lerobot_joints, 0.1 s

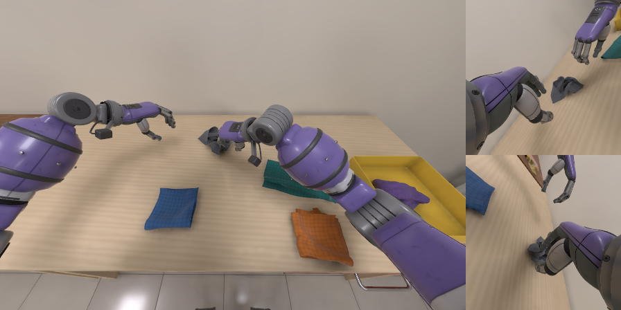R joints 71 24 -47 107 38 -68 -13, 558 4 910, 38 -5 -92, 44 89 14, 29, tips 15 26 124, 21 70 125, 4 70 125, -12 71 121. L joints 61 50 -20 98 77 -59 -21, 583 231 957, 24 -21 -95, -72 62 -33, 45, tips 15 -17 124, 21 -77 125, 4 -77 125, -13 -78 122. Torso joints 412. Base. Head 0 48. Camera 172 0 1291, 67 0 -74, 0 -100 0
{"right_j1.pos": 70.7, "right_j2.pos": 23.7, "right_j3.pos": -47.0, "right_j4.pos": 106.6, "right_j5.pos": 37.9, "right_j6.pos": -67.9, "right_j7.pos": -12.8, "right_grip.pos": 30, "right_thumb_x.pos": 15.2, "right_thumb_y.pos": 26.2, "right_thumb_z.pos": 124.0, "right_index_x.pos": 20.9, "right_index_y.pos": 69.7, "right_index_z.pos": 124.9, "right_middle_x.pos": 3.9, "right_middle_y.pos": 69.9, "right_middle_z.pos": 125.2, "right_ring_x.pos": -12.2, "right_ring_y.pos": 70.7, "right_ring_z.pos": 121.4, "left_j1.pos": 61.0, "left_j2.pos": 49.7, "left_j3.pos": -20.4, "left_j4.pos": 98.5, "left_j5.pos": 77.3, "left_j6.pos": -58.8, "left_j7.pos": -21.5, "left_grip.pos": 47, "left_thumb_x.pos": 14.7, "left_thumb_y.pos": -17.0, "left_thumb_z.pos": 124.2, "left_index_x.pos": 21.1, "left_index_y.pos": -77.2, "left_index_z.pos": 125.2, "left_middle_x.pos": 4.1, "left_middle_y.pos": -77.5, "left_middle_z.pos": 125.1, "left_ring_x.pos": -12.7, "left_ring_y.pos": -77.8, "left_ring_z.pos": 121.9, "t1.pos": 412.4, "forward.pos": 0.0, "left.pos": 0.0, "turn_left.pos": 0.0, "pan.pos": 0.1, "tilt.pos": 48.0}

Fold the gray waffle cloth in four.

{"right_j1.pos": 73.7, "right_j2.pos": 20.5, "right_j3.pos": -50.5, "right_j4.pos": 101.0, "right_j5.pos": 40.5, "right_j6.pos": -65.7, "right_j7.pos": -20.3, "right_grip.pos": 26, "right_thumb_x.pos": 15.2, "right_thumb_y.pos": 30.2, "right_thumb_z.pos": 124.0, "right_index_x.pos": 20.9, "right_index_y.pos": 67.7, "right_index_z.pos": 124.9, "right_middle_x.pos": 3.9, "right_middle_y.pos": 67.9, "right_middle_z.pos": 125.2, "right_ring_x.pos": -12.1, "right_ring_y.pos": 69.7, "right_ring_z.pos": 121.4, "left_j1.pos": 59.4, "left_j2.pos": 51.1, "left_j3.pos": -18.7, "left_j4.pos": 98.1, "left_j5.pos": 81.5, "left_j6.pos": -58.8, "left_j7.pos": -25.9, "left_grip.pos": 47, "left_thumb_x.pos": 14.8, "left_thumb_y.pos": -17.6, "left_thumb_z.pos": 124.2, "left_index_x.pos": 21.0, "left_index_y.pos": -77.3, "left_index_z.pos": 125.1, "left_middle_x.pos": 4.1, "left_middle_y.pos": -77.6, "left_middle_z.pos": 125.0, "left_ring_x.pos": -12.7, "left_ring_y.pos": -77.9, "left_ring_z.pos": 121.8, "t1.pos": 412.4, "forward.pos": 0.0, "left.pos": 0.0, "turn_left.pos": 0.0, "pan.pos": 0.1, "tilt.pos": 48.0}
